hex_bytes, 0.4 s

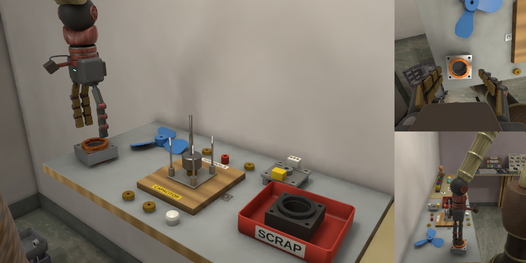R -272 329 839, 0 100 -1, 66 -1 -75, 99. Camera 422, -1 38 92, 100 1 0

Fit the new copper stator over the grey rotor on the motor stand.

7F57EE89380180680840E
